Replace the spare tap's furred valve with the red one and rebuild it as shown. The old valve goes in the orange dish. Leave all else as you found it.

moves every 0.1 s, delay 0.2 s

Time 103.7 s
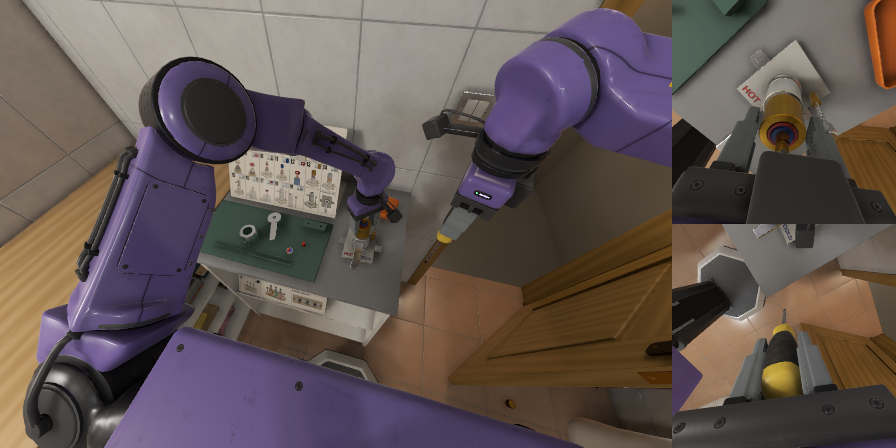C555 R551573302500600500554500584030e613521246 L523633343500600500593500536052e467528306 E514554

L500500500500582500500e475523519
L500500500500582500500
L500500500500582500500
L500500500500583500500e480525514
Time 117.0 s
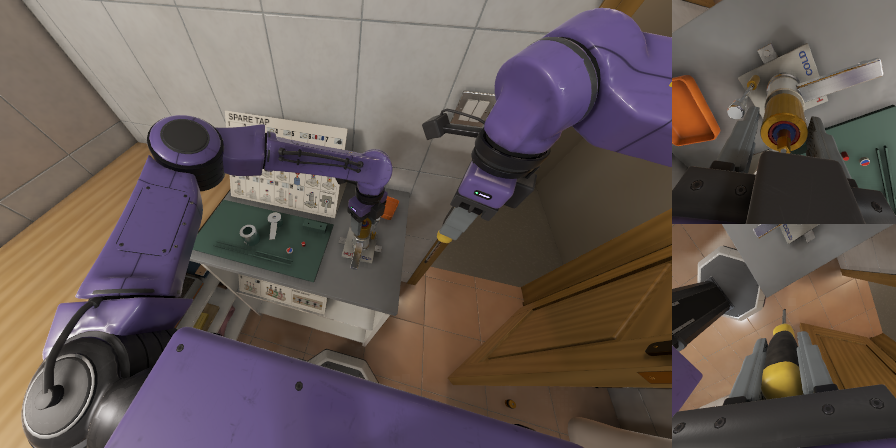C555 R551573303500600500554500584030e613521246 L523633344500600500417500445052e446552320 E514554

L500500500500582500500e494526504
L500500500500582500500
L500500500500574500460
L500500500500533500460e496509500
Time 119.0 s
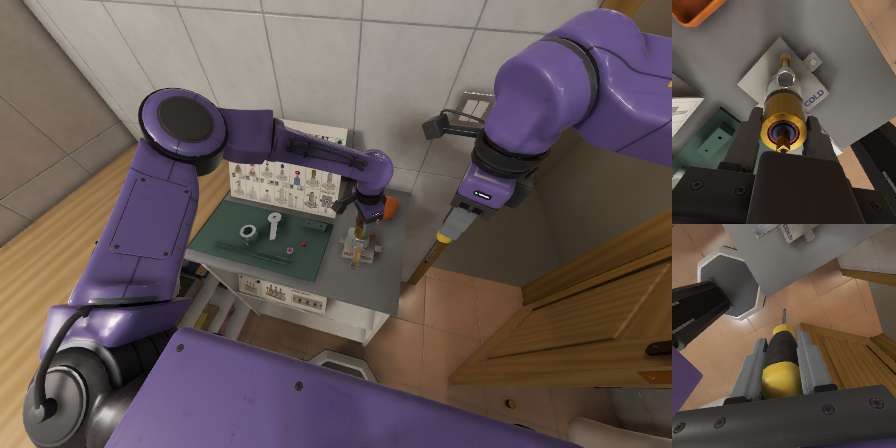C555 R551573303500600500554500584030e613521246 L523633343500600500545500411045e452541317 E514554

L500499501500418500500e523478483
L500499502500418501500
L500499502500418501500e525482481
L500499502501417501500
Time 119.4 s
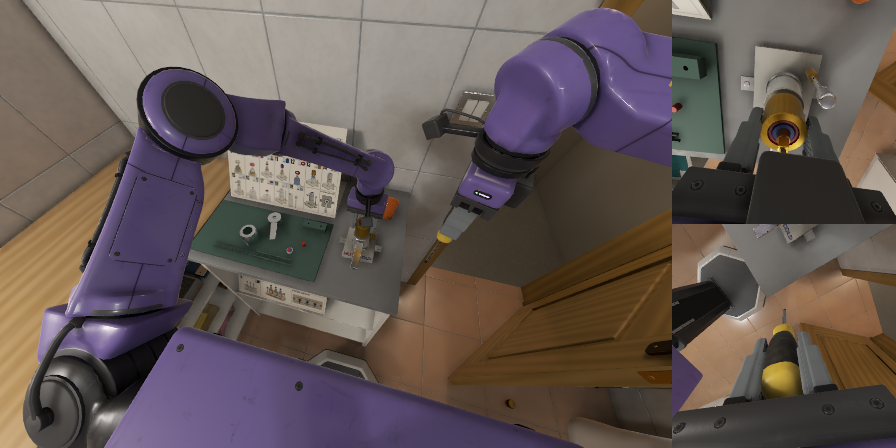C555 R551573303500600500554500584030e613521246 L523632343501600500598499480045e459533312 E514554

L499499502501417501500
L499499502501418501500e528486477
L499499502500418501500
L499499502500418501500
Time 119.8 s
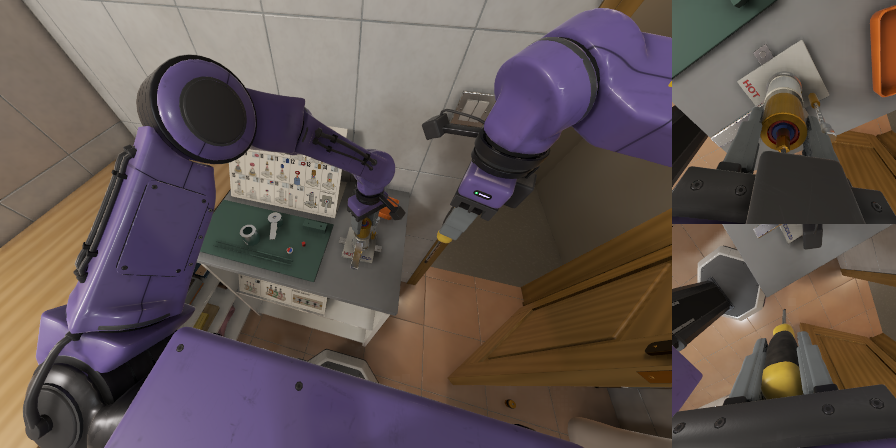C554 R551573303500600500554500584030e613521246 L523633343501600500569500573045e469526304 E514554

L499498501501422500500
L499497501501443500500
L499495501501467500500
Le502498496
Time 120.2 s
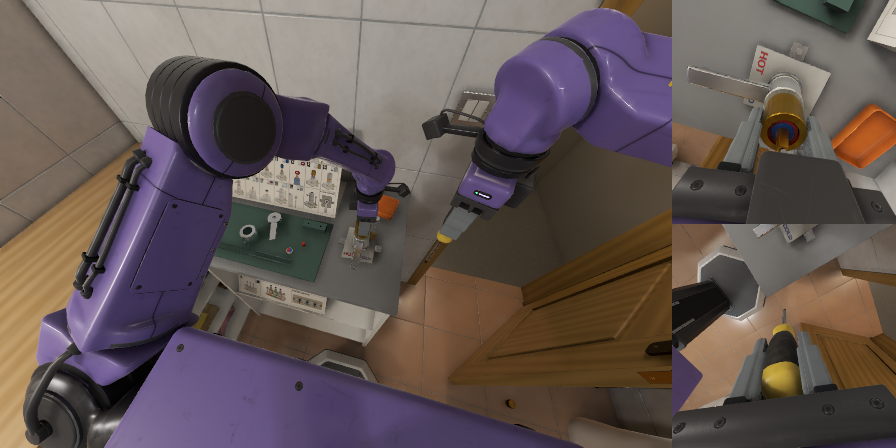C555 R551573303500600500554500584030e613521246 L523632343500600499499501600045e476525298 E514554

hold
hold
hold
hold
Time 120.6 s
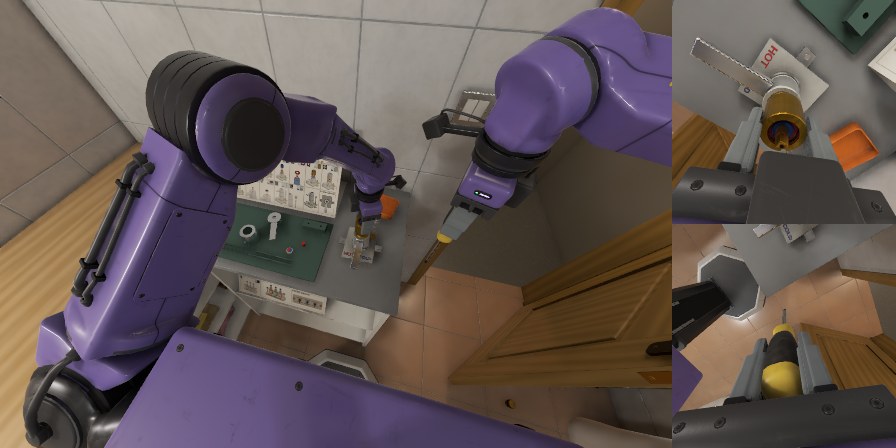C555 R551573302500600500554500584030e613521246 L523631344500600500480500598045e478523295 E514554

hold
L500488500
L500475500
L500459500
L499451499
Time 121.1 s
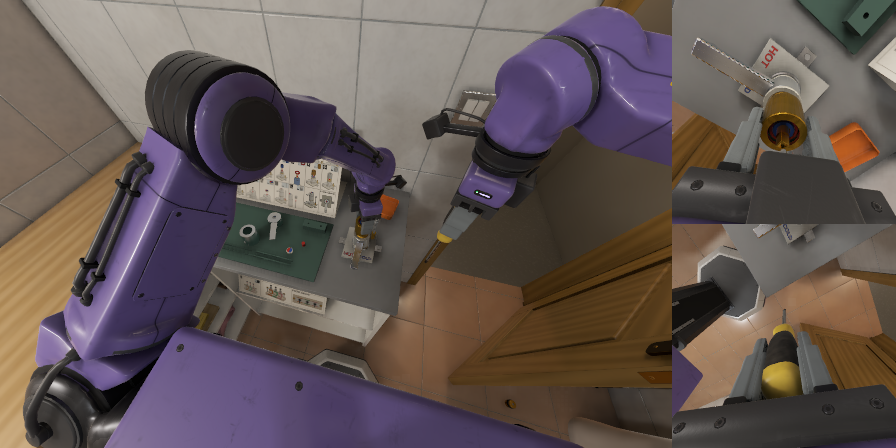C555 R551573303500600500554500584030e613521246 L523631344500600500480500598045e478523296 E514554

L496452497500501501500e484479487
L490461494500503501500e482480488
L476476487500507501500
L461490479500510500500
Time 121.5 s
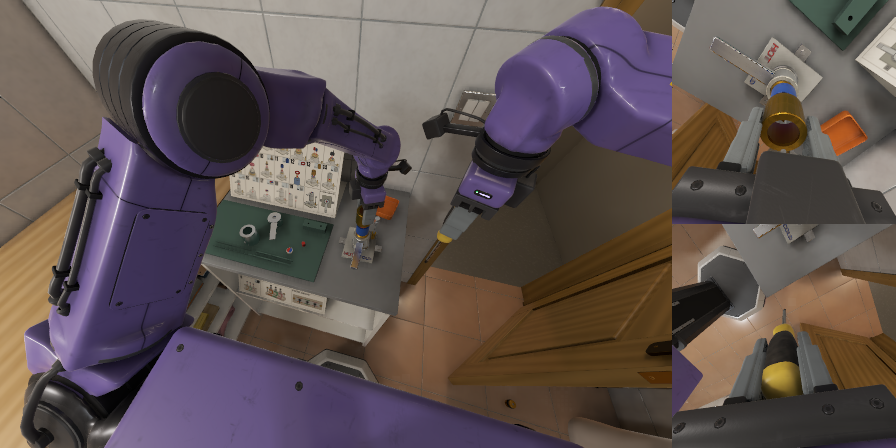C555 R551573303500600500554500584030e613521246 L522617344500600500481500598045e474517291 E514554

L447505472500513500500
L439517467499514500500
L437529466499516500500
L439538467499516500500e468492500
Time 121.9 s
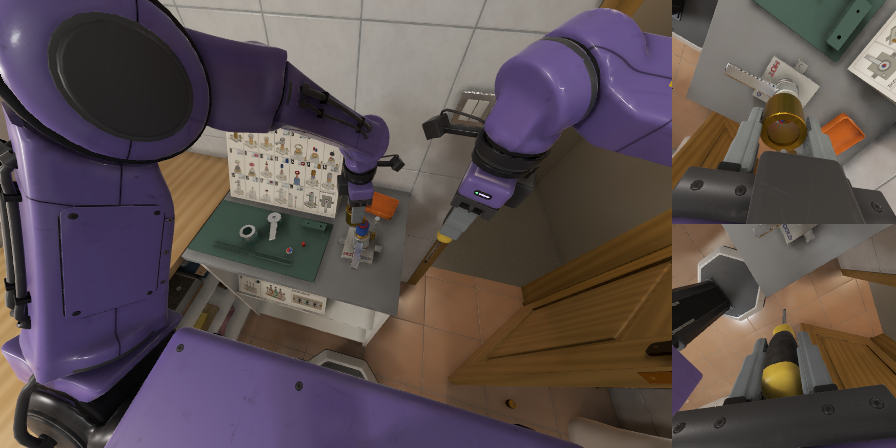C555 R551573302500600500554500584030e613521246 L513612338500600501489499599045e466510286 E514554

L444546470500516501500e476500508
L450553473500516501500e486507515
L460559478500515501500
L471561483500514500500
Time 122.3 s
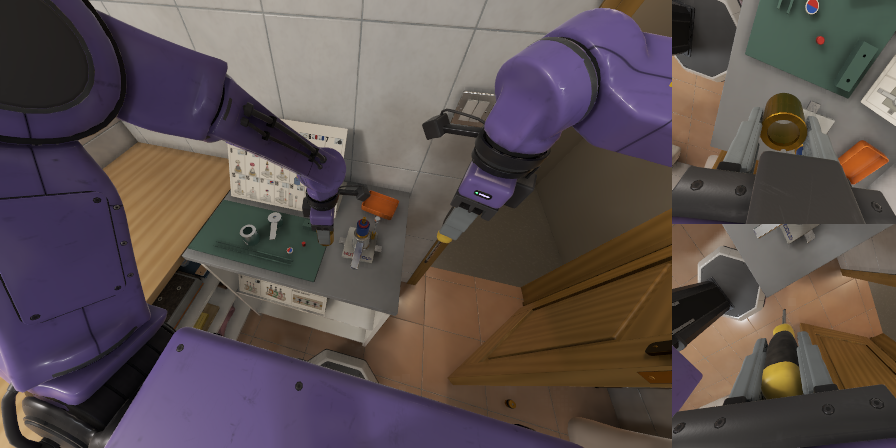C555 R551573303500600500554500584030e613521246 L494623328501600500507500600045e455506286 E514554

L482554490500511500500
L491544495
L497531498
L499520499
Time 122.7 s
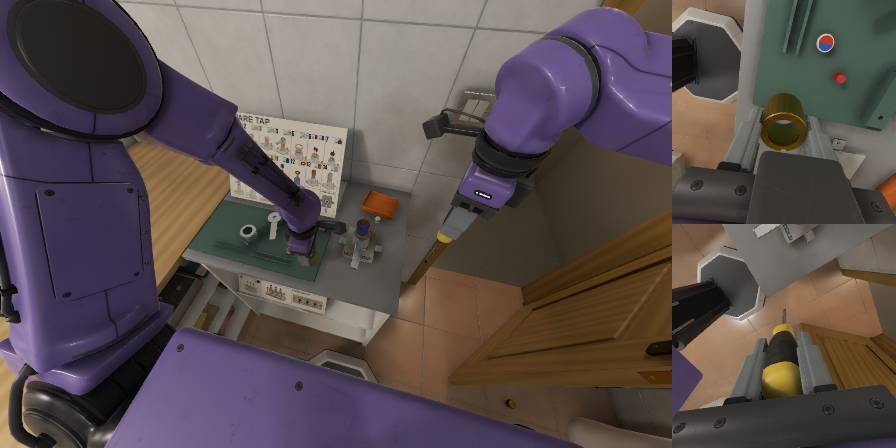C555 R551573303500600500554500584030e613521246 L483642322500600500522500597045e457512294 E514554

L500511499
L500504500
hold
hold
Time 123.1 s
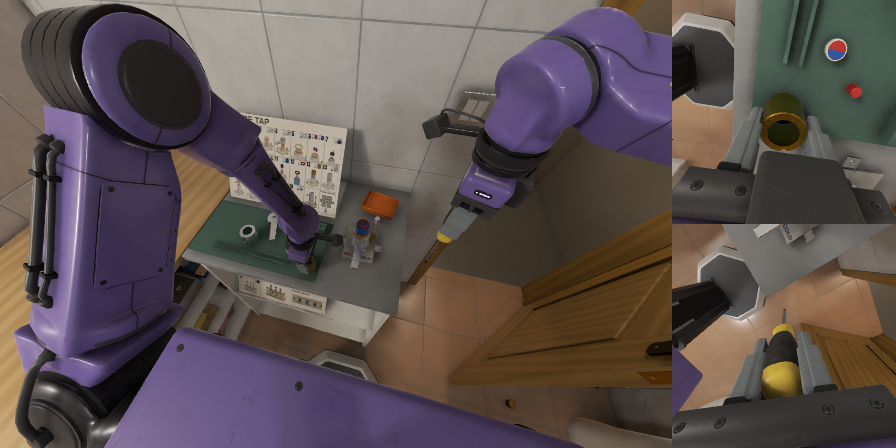C555 R551573302500600500554500584030e613521246 L482650322500600500525500597045e461517298 E514554

hold
L500500500500500500510
L500500500500500500507
hold
hold
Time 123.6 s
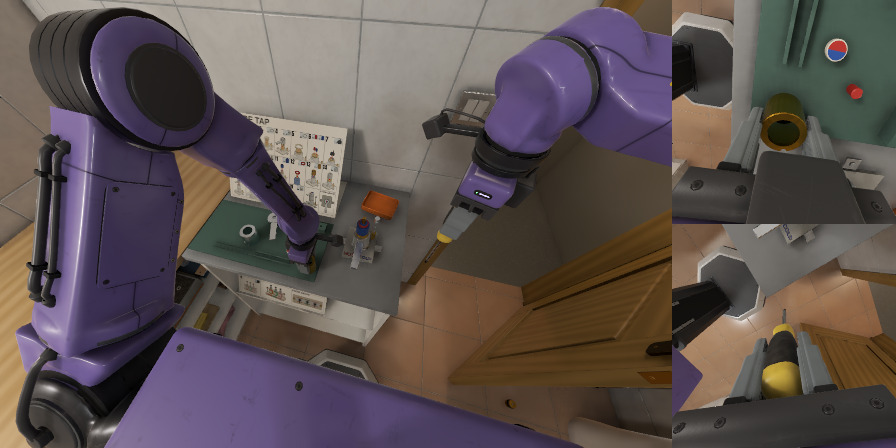C555 R551573303500600500554500584030e613521246 L482651322500600500525500597045e461517298 E514554

L500498500
L500487500
L501472500
L508453504e476474477
L518440508e474473472
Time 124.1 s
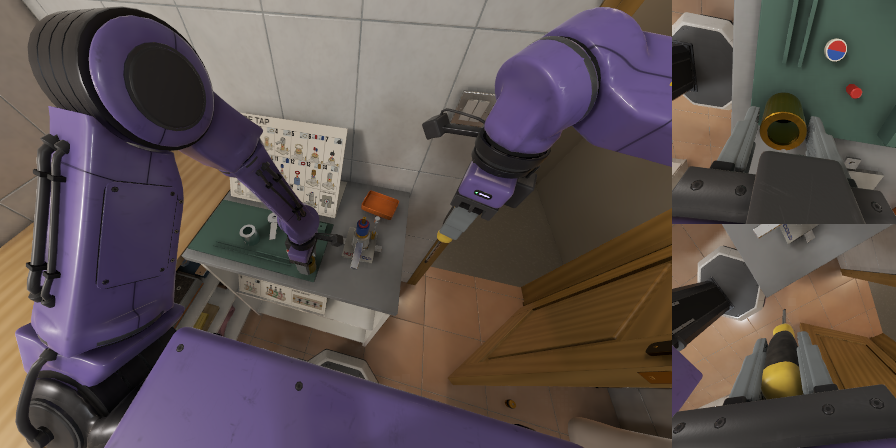C555 R551573302500600500554500584030e613521246 L482650322500600500525500597052e461517298 E514554

L533437516
L547441524
L559451531
L567461535
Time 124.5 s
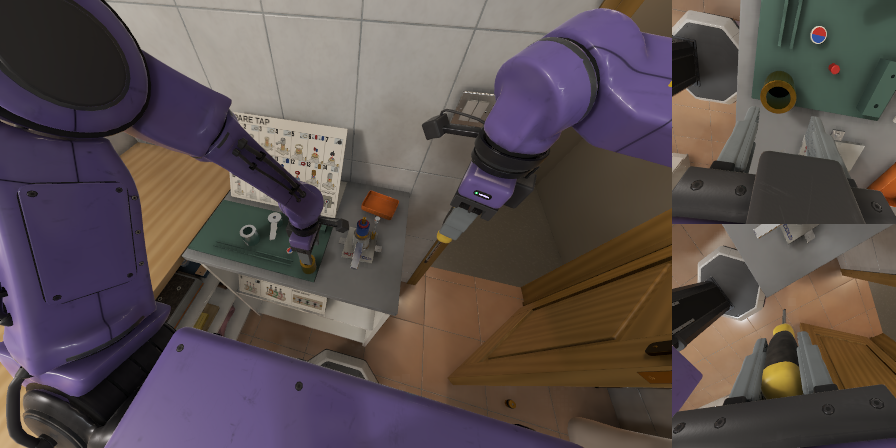C554 R551573303500600500554500584030e613521246 L488632325500600501525499597052e454508289 E514554

L571472536e532519515
L571482536e537525520
L560494530e534528520
L546503523
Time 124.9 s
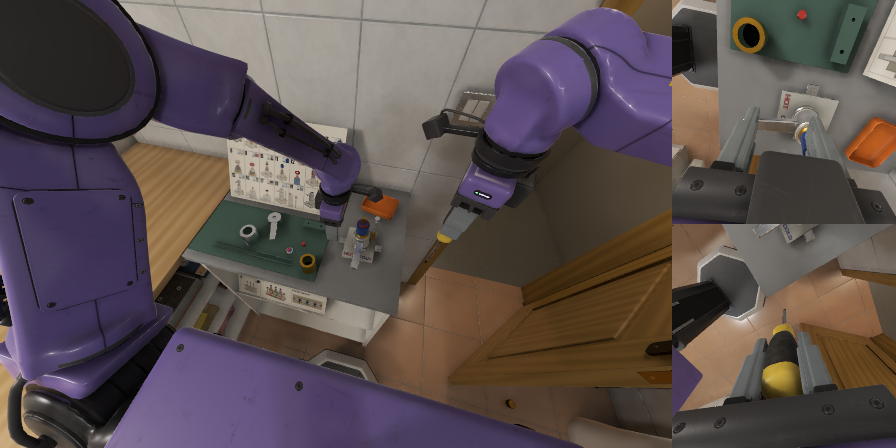C555 R551573303500600500554500584030e613521246 L505620335500600500525500597052e460510290 E514554

L527507513
L514505506
hold
hold
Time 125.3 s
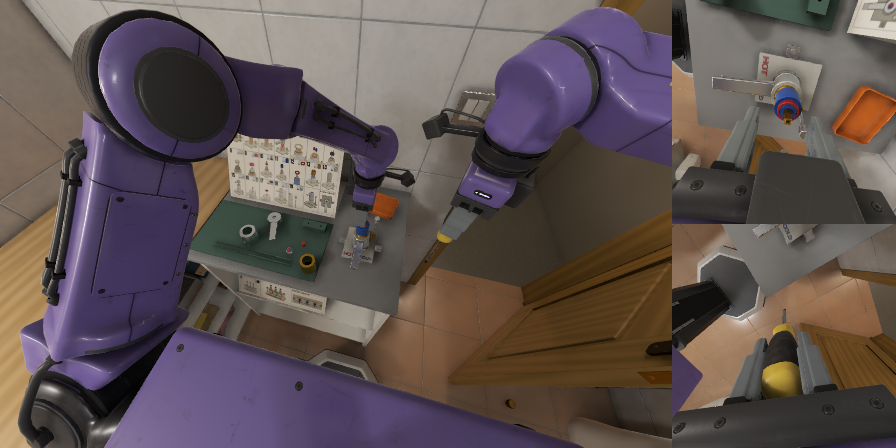C555 R551573302500600500554500584030e613521246 L522619343499600500525500597052e470519296 E514554

hold
hold
L499509501
L499519502
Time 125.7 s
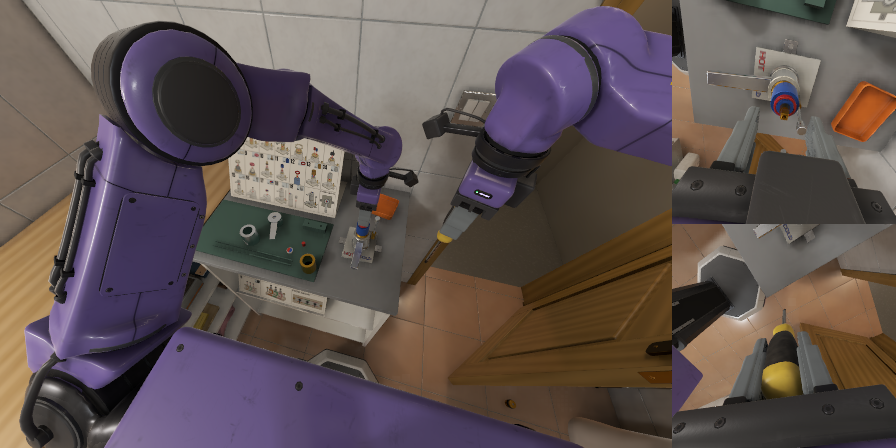C555 R551573303500600500554500584030e613521246 L523619343500600500525500597052e470519296 E514554

L499530501
L499535501
L499535500
L500532500
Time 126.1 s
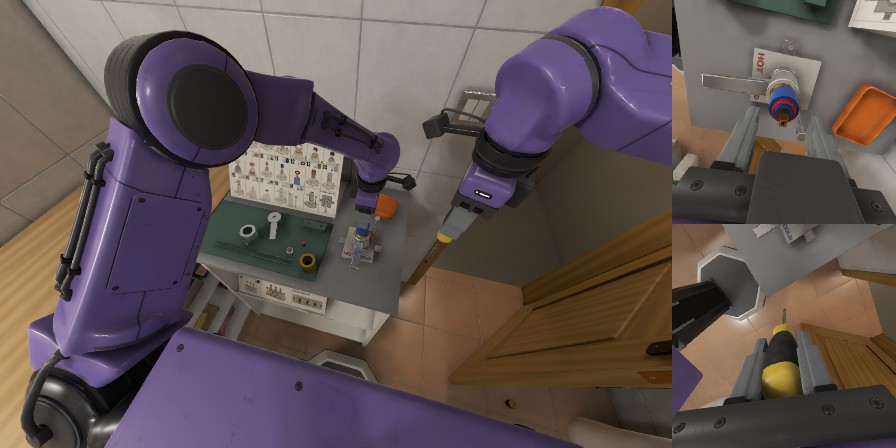C555 R551573303500600500554500584030e613521246 L523624344500600500525500597052e471521298 E514554

L500523499
L500512500500500500479
hold
hold
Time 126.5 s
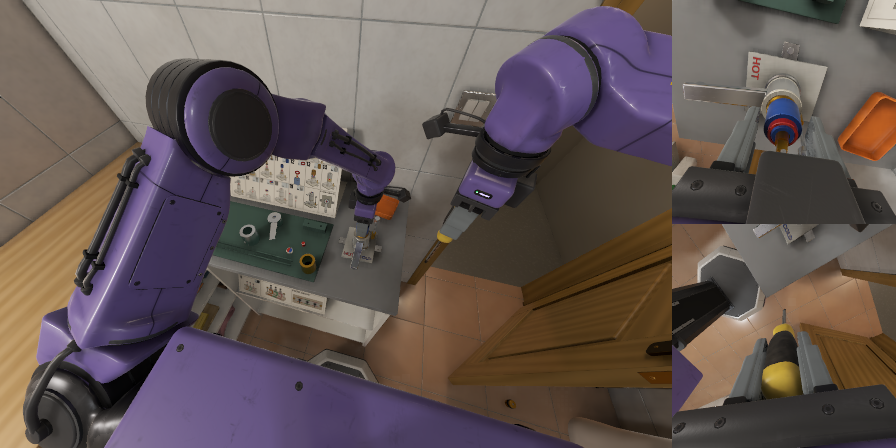C555 R551573303500600500554500584030e613521246 L523634344500600500525500597052e475526300 E514554

L500500500
L500498500
L500487500500500500493
L500473500e490486494
L500457500e486480490
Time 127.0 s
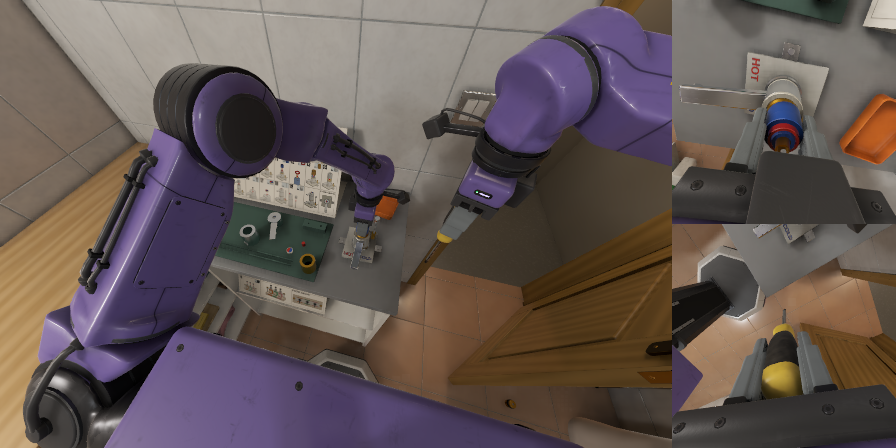C555 R551573303500600500554500584030e613521246 L523635344500600500525500597037e475526300 E514554

L498449500e483477488
L493453500
L485464502
L466481505
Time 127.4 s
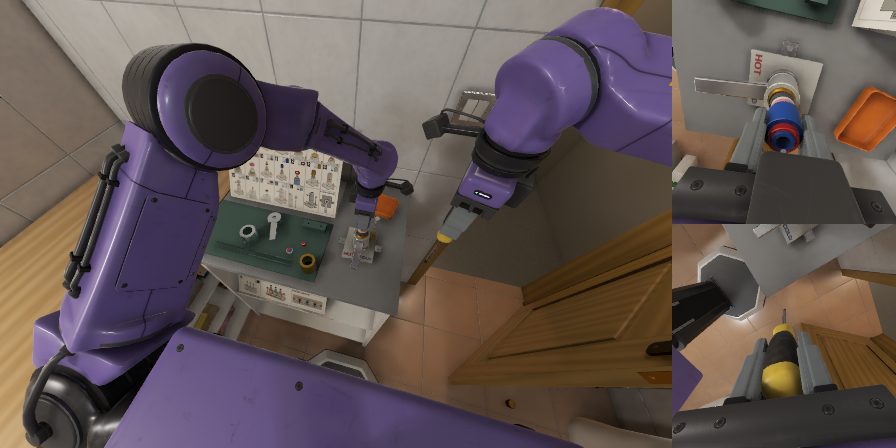C555 R551573303500600500554500584030e613521246 L523623344500600500525500597037e470519297 E514554

L448496510
L431511512e459491505
L424521513e457496509
L421529513e457501512
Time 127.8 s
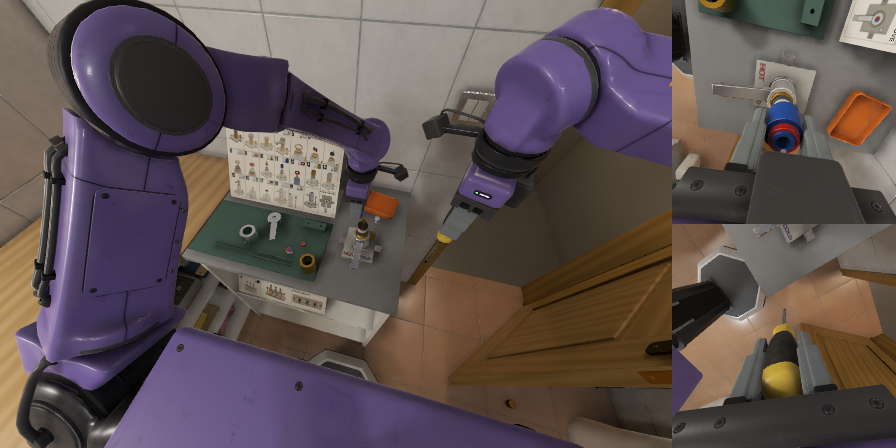C555 R551573303500600500554500584030e613521246 L514616345500600500525500597037e464516295 E514554

L422535513e461506513
L425541512e464511516
L429546511e468516518
L436552510e473523522
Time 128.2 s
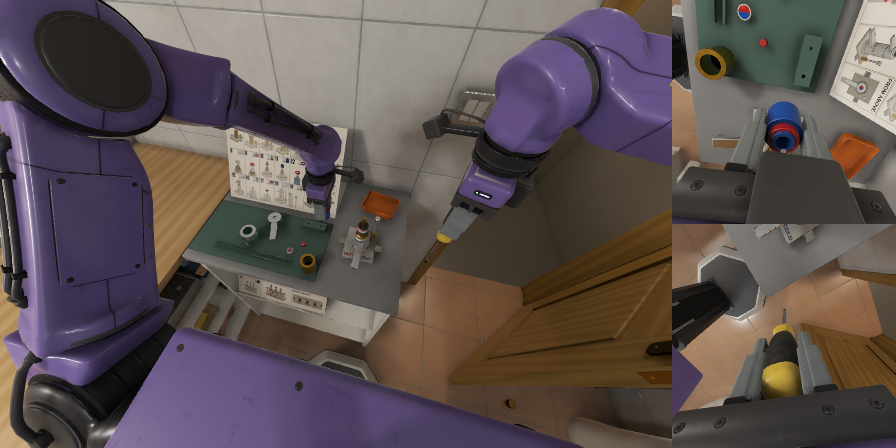C555 R551573303500600500554500584030e613521246 L491624349500600500525500597037e451515299 E514554

L446557509
L463555506
L479549503
L492535501
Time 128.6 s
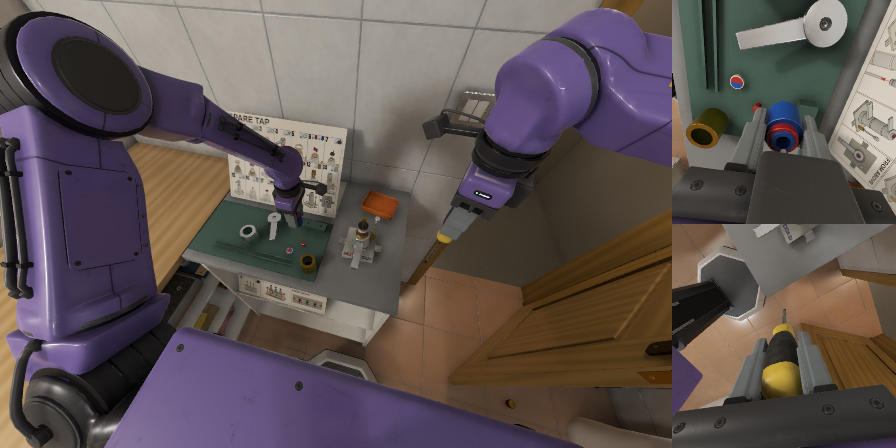C555 R551573303500600500554500584030e613521246 L470640353500600499525501597037e441522305 E514554

L498524500
hold
hold
hold
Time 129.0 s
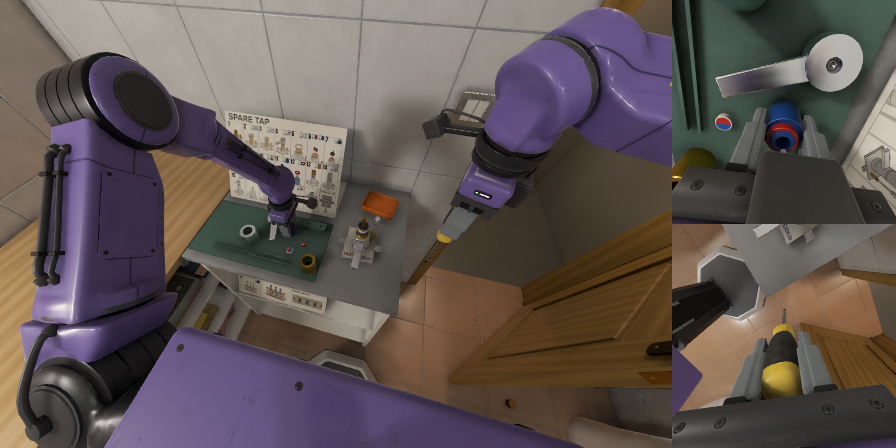C555 R551573302500600500554500584030e613521246 L464653353500600500525500597037e441529311 E514554

L500500500
hold
hold
L500500500500500500515
hold
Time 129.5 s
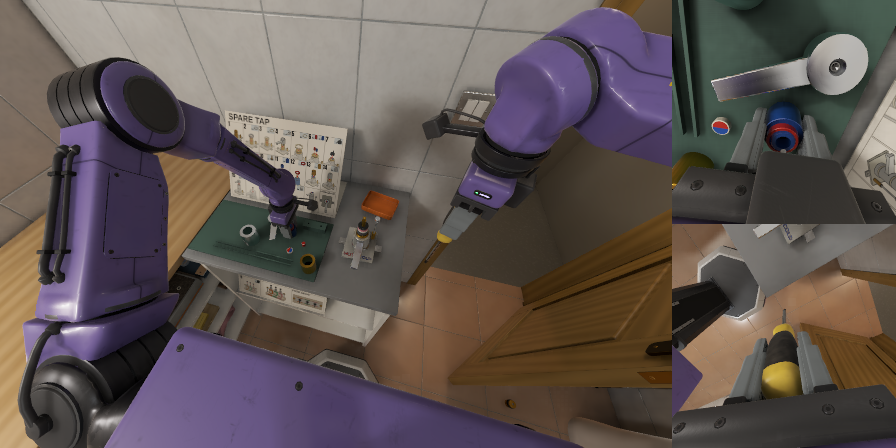C555 R551573303500600500554500584030e613521246 L464654353500600500525500597037e442530311 E514554

L500500500
hold
L500494500
L500484500
L502470500
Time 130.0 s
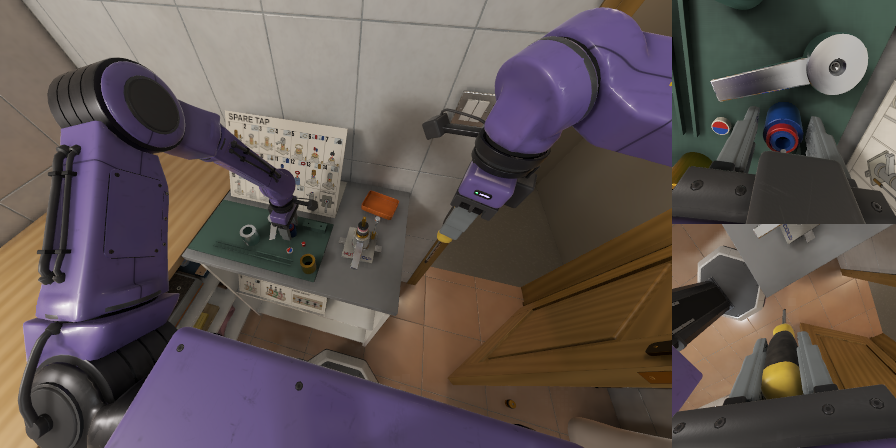C555 R551573303500600500554500584030e613521246 L464654353500600500525500597052e442530311 E514554

L505460498e491476482
L515453497
L529450494
L544452492500500500494
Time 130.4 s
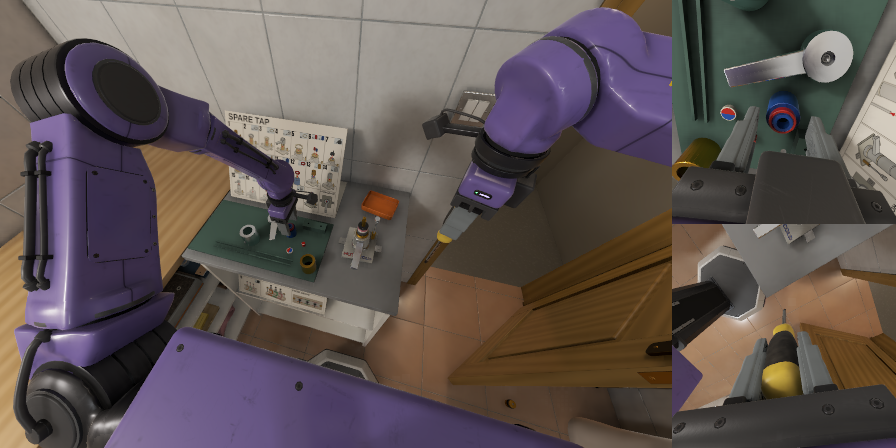C555 R551573303500600500554500584030e613521246 L465645353500600500525500597052e441526308 E514554

L556456490
L564462489e529486485
L568467488e532491488
L570472487e534496491
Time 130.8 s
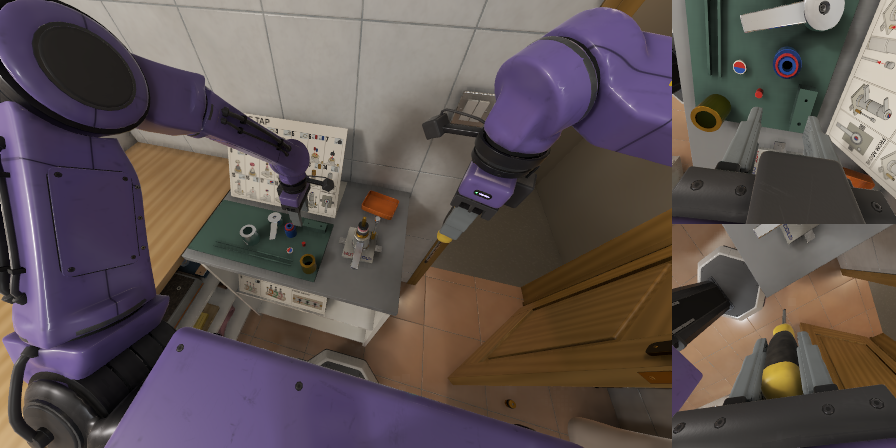C555 R551573303500600500554500584030e613521246 L478630351500600501525499597046e444517301 E514554

L572476487
L572481487
L572485487
L564491488
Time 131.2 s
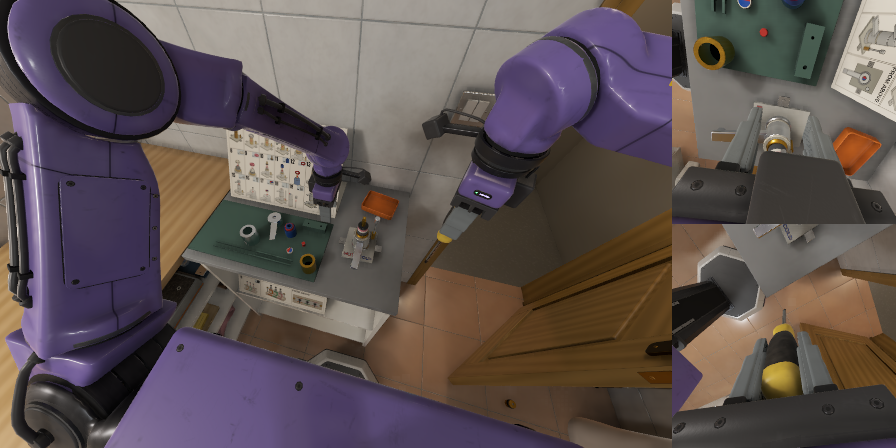C555 R551573303501600500554500584030e613521246 L500621348500600500525500597046e455515298 E514554

L550499490
L533503493e518510502
Le508507503
hold
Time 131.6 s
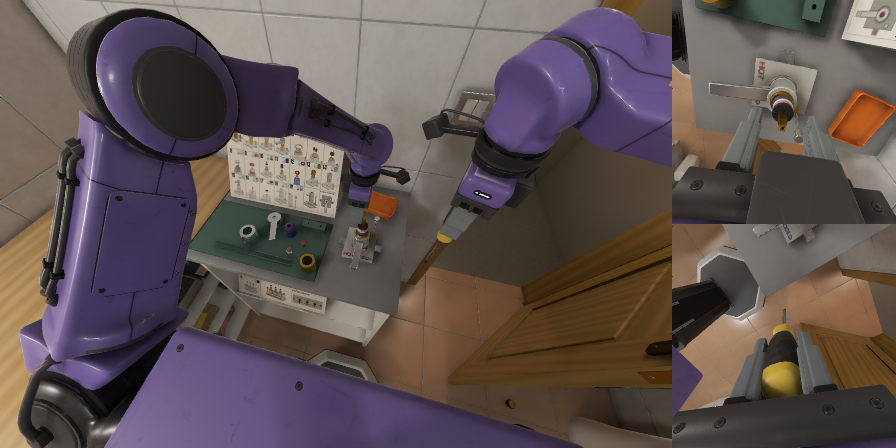C555 R551573303500600500554500584030e612521246 L519619344499600500525500597046e468517296 E514554

hold
L500500500
hold
L501502500
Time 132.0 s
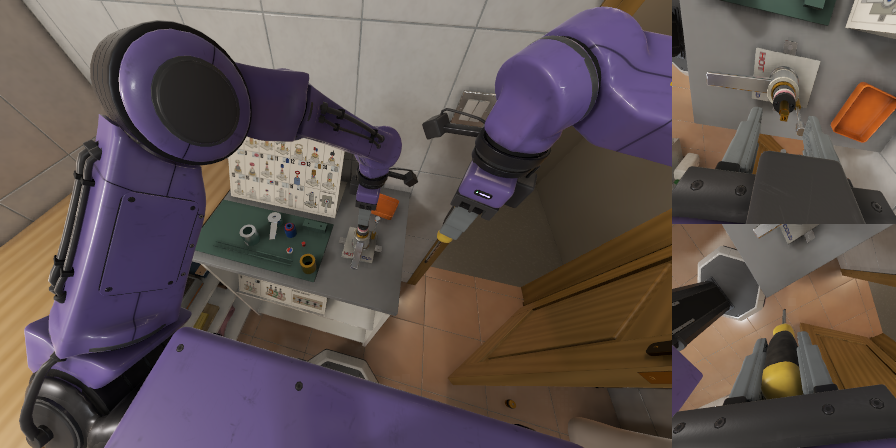C555 R551573302500600500554500584030e613521246 L523619343500600500525500597046e470519296 E514554

L500511500
L500522501
L500533501
L500540501
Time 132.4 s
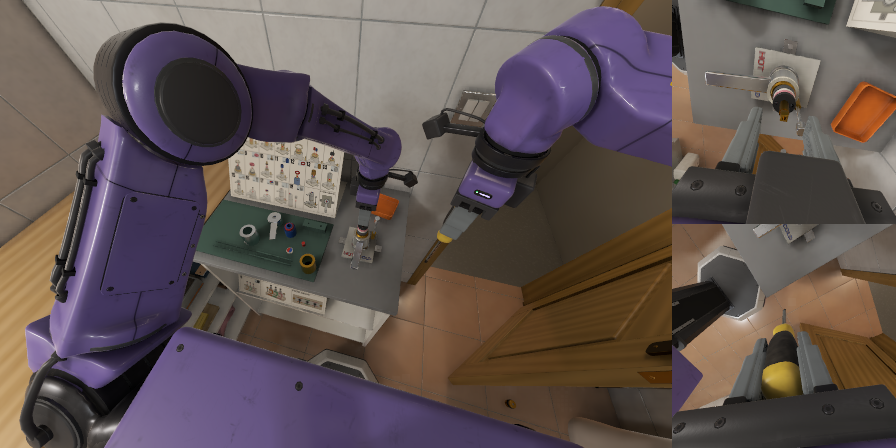C555 R551573303500600500554500584030e613521246 L523621344500600500525500597046e470519297 E514554

L500541500
L500537500
L500526499
L499514500500500500480
